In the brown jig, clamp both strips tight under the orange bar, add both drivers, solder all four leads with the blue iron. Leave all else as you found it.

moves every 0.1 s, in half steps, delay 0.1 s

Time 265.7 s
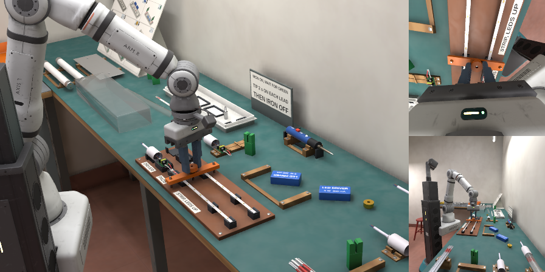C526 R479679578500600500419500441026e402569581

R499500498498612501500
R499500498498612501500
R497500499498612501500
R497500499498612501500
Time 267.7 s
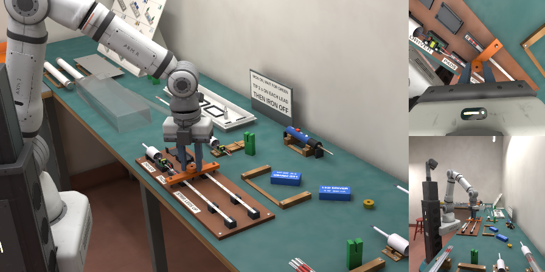C526 R479679578501600500594500467026e402569581

R499500503498612501500
R499500503500600500500
R500500500500578500500
R500500500500550500500
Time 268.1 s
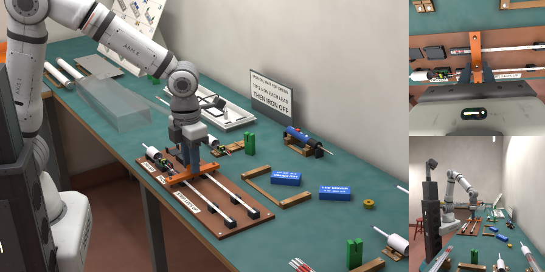C526 R479679578500600500543500410026e402569581

R500500500500522500500
R500500500500506500500
hold
hold
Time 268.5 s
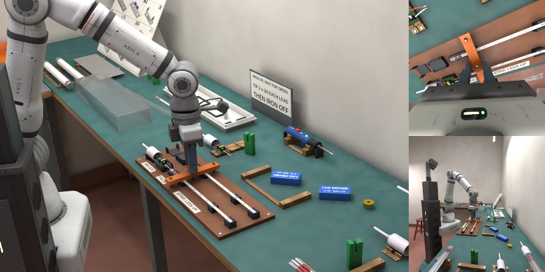C526 R479679578500600500521500402026e402569581

R500500500500500500510
R500500500500500500509
hold
hold
R500500500500488500500
